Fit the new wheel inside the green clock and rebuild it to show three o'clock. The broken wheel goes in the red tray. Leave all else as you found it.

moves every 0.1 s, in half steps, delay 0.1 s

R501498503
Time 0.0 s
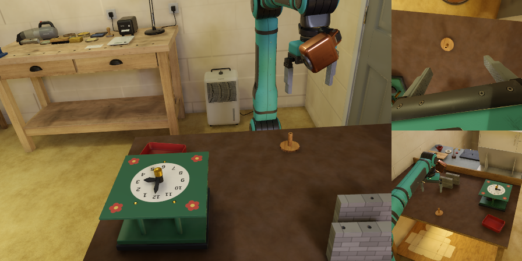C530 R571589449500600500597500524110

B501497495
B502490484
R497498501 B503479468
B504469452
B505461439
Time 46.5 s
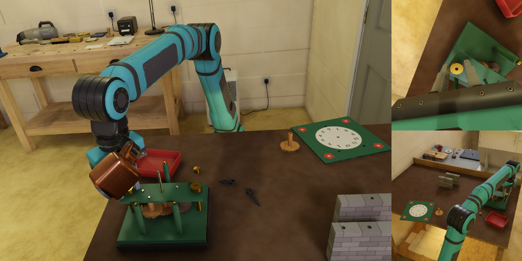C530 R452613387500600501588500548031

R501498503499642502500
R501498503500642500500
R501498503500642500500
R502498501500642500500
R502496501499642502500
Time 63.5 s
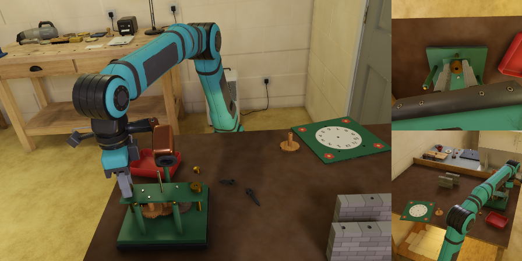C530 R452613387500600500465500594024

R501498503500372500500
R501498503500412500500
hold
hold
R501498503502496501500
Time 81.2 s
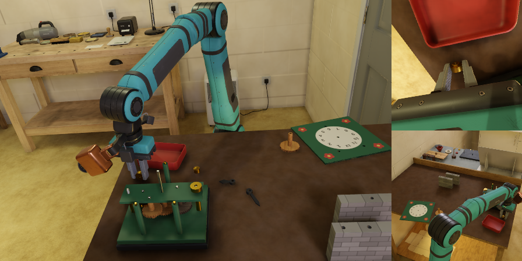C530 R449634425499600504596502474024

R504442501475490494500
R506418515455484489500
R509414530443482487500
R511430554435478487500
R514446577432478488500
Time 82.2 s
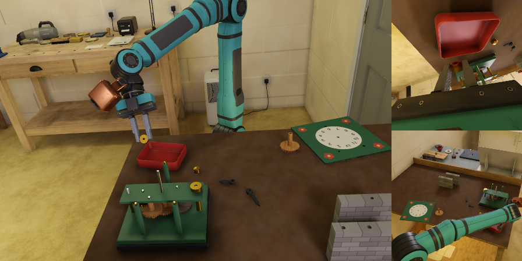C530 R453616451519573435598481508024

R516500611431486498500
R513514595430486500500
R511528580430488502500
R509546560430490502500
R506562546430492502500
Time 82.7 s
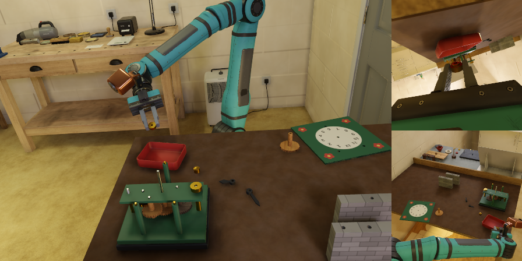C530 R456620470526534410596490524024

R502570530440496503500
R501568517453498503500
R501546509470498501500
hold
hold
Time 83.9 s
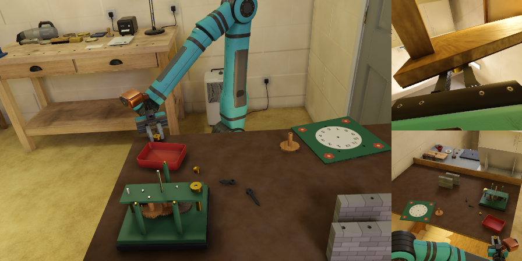C530 R456633474528504404596499528024

hold
hold
R501498503499500502525
hold
hold
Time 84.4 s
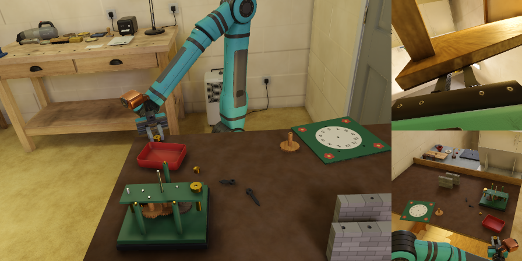C530 R456634474528504404596500528045

hold
hold
hold
R501466498517502480488
R503436497535506459500
R506410489551510441500
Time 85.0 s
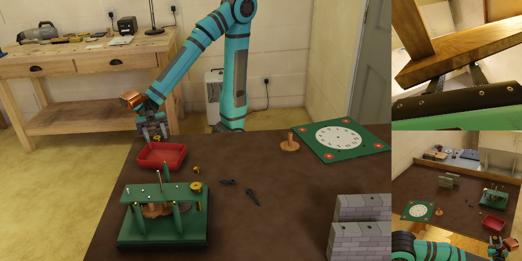C530 R456630473528508404596489528037

R509406486557514437500
R510410476560518434500
R512416470560524434500
R517422461560530434500
R520432454560534436500
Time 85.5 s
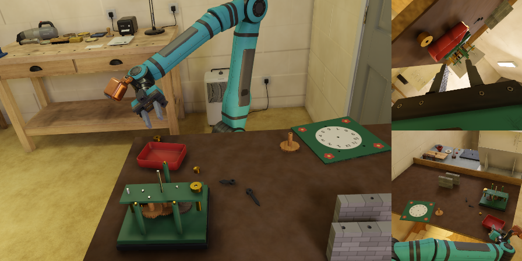C530 R458612468527535410580440501037

R524442447559538437500
R525452439558542439500
R528462429557546443500
R530468424556550445500
R535478415553552448500
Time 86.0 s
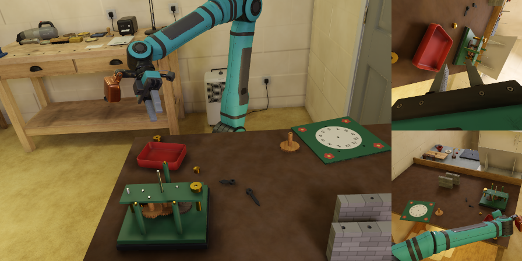C530 R463603455523560423542423452037

R539486410553556450500
R541494402551558454500
R543498398553562456500
R544502393552566458500
R545502391551570462500
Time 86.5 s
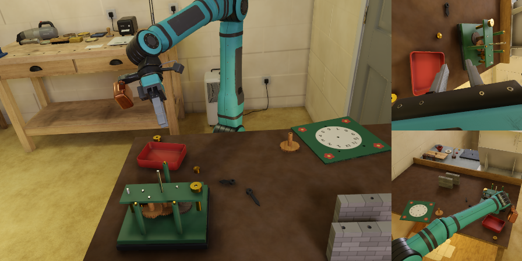C530 R471602434517579442491442419037

R546504387550574464500
R547502385551578468500
R551502380551584473500
R551502378552588477500
R552502376551592481500
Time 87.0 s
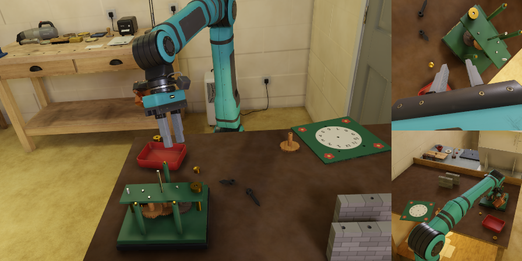C530 R481603410510594467435480426037

R552502376549594487500
R550502377547594492500
R543512398540588499500
R531526426533578503500
R518528460522554503500
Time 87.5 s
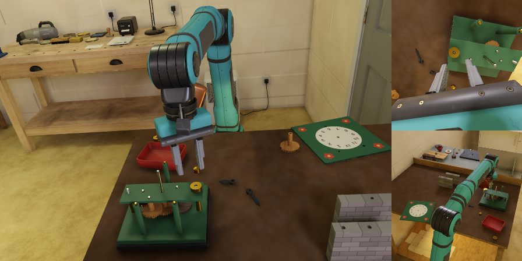C530 R490605386501600495402500478037

R508516484512530502500
hold
R501498503
hold
hold
hold
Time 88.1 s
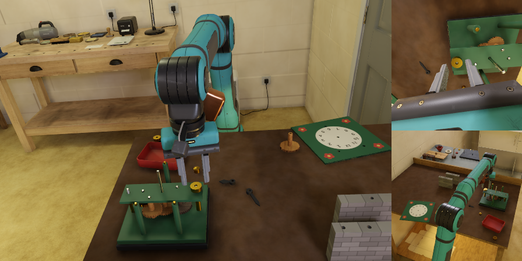C530 R491607384500600500400500491037

hold
R499498502
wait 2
R499512502
R499526502
R499534502
R499530502
R499518502
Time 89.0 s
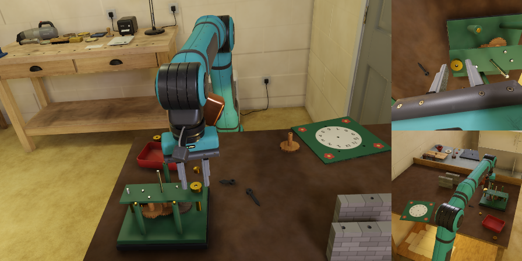C530 R491612384500600500400500491037

hold
R499500502
R499498502500500500463
hold
hold
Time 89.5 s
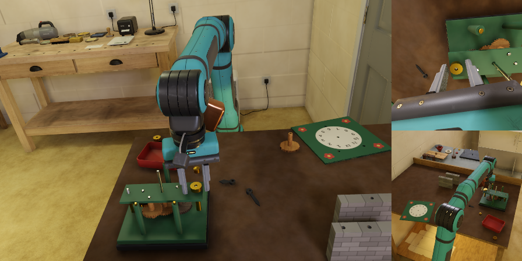C530 R491614384500600500400500491025

hold
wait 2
R499498502500456500500
R499498502500412500500
R497498501500374500500
R497498501500362500500
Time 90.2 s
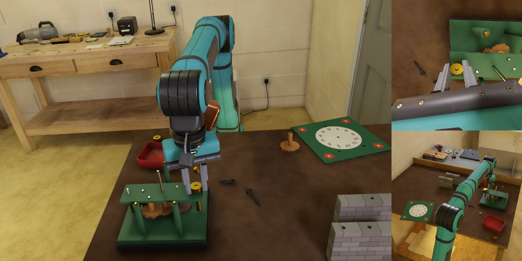C530 R491614384500600500407500464024

R497498503500360500500
R497498501500358500500
R497498501500358500500
R497498501500358500500
R497498501500358500500
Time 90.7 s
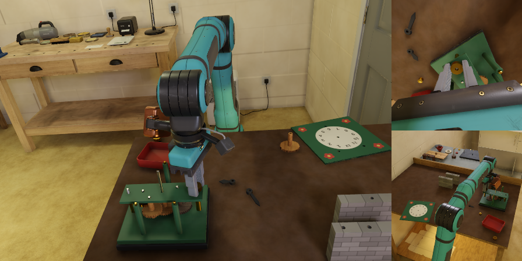C530 R491613384500600501481501402024

R497498501500358500500
R496498501498360499500
R496498501498360499500
R496498501498360499500
R497498501497358501500
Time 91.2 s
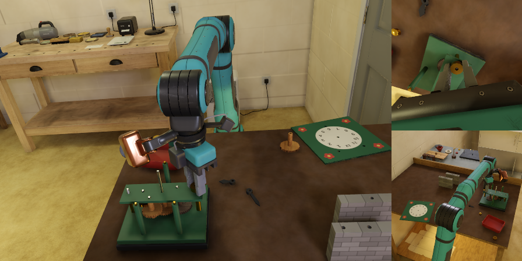C530 R491613384500600501572501431024

R498498499497358501500
R498498499498358499500
R498498499498358499500
R498498499498358499500
R498498499498358499500
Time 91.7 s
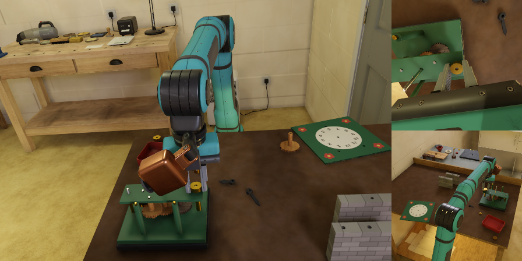C530 R491613384499600501597500524024

R498498499498360499500
R498498499498360499500
R498498499500360500500
R498498499500358500500
R498498499500358500500
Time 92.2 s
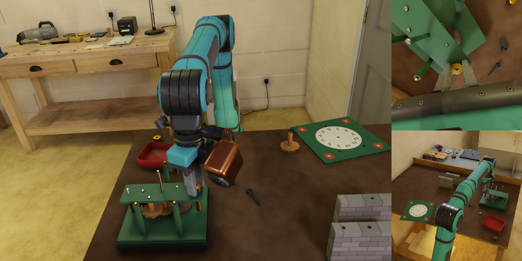C530 R491613384499600500532500595024

R498498499501358498500
R499498502501358498500
R499498502500358500500
R499498502500358500500
R499498502500380500500
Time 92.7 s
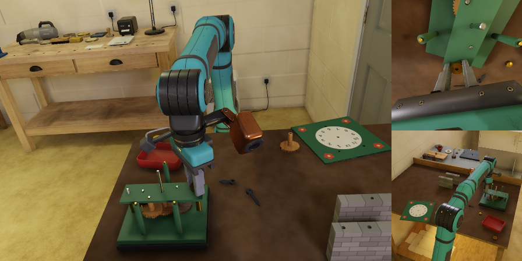C530 R491613384500600500436501577024

R499498502500422500500
hold
hold
hold
hold
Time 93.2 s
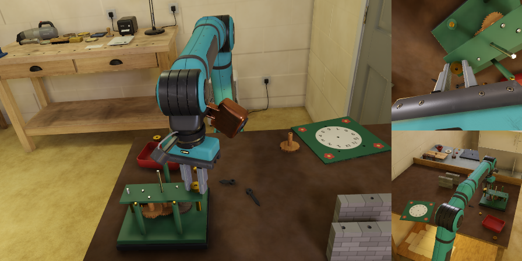C530 R491613384501600500409501542024

R497498501500546500510
R497498501500590500508
R497498501500628500500
R499498502500638500500
R501496503500642500500
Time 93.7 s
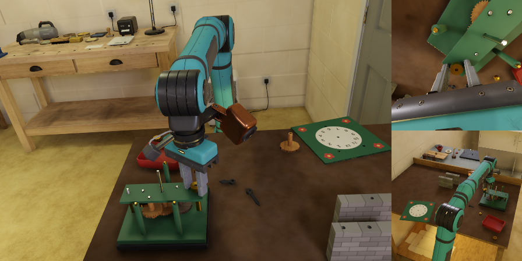C530 R491613384500600500440500580032

R501496503500642500500
R501496503499642502500
R501498503499642502500
R501498503499642502500
R499498502498642499500
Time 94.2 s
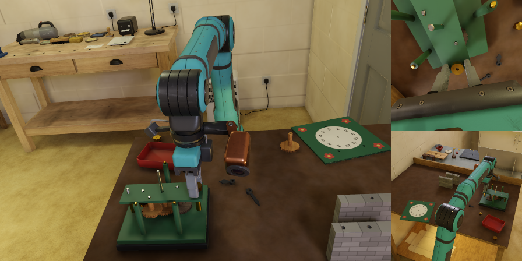C530 R491613384500600500536500593032

R499498502498642499500
R499496502498642499500
R501496503499642502500
R501496503499642502500
R501498503499642502500
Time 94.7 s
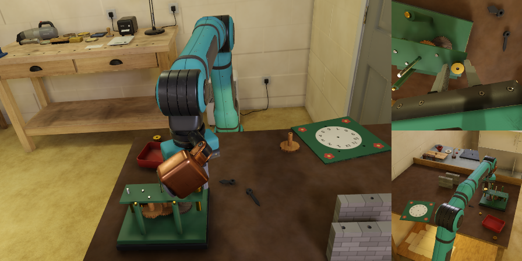C530 R491613384500600500598500518032

R499498502500642500500
R499498502500642500500
R499498502500642500500
R501498503500642500500
R501498503500642500500
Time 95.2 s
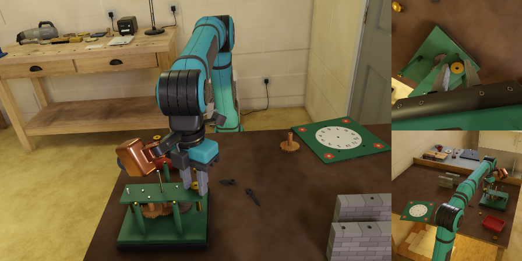C530 R491613384500600500567500426032

R501498503502642501500
R499498502502642501500
R500498500502642501500
R500496500500642500500
R501496503500642500500
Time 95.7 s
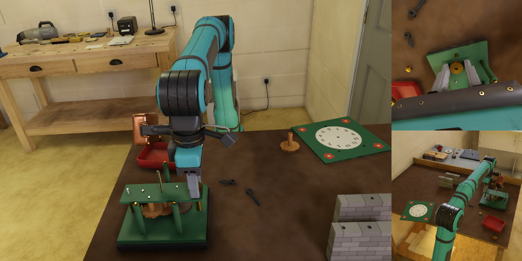C530 R491614384500600500472500404032

R501496503500640500483
R501498503500614500500
R500498500500570500500
hold
hold
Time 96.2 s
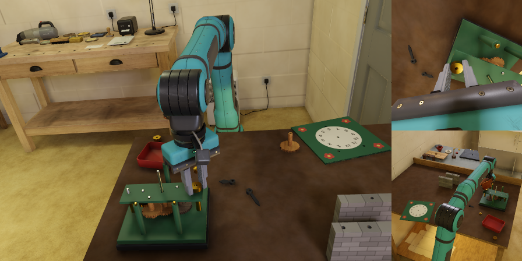C530 R491613384500600500411500455024

R498498499500472500500
R498498499500428500500
R498498499500386500500
R500498500500364500500
R500498500500358500500
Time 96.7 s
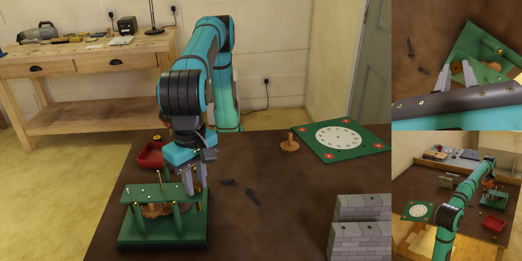C530 R491613384500600500435500424024

R500498500500356500500
R499498502500356500500
R499498502500354500500
R499498502500354500500
R499498502500356500500
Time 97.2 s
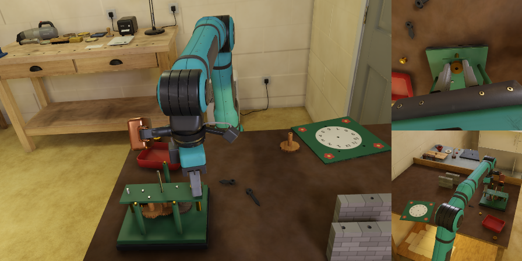C530 R491613384500600500532500405024

R499498502500358500500
R499498502500358500500
R499498502500358500500
R499498502500358500500
R499498502500358500500
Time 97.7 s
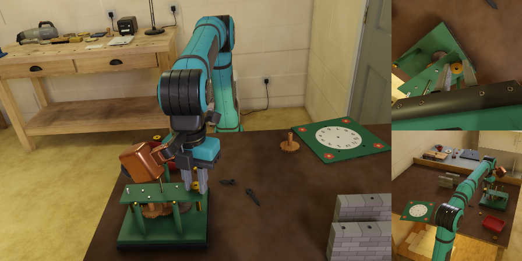C530 R491613384500600500597500478024

R497498501500358500500
R497498501500358500500
R497498501500358500500
R497498501500358500500
R497498501500358500500
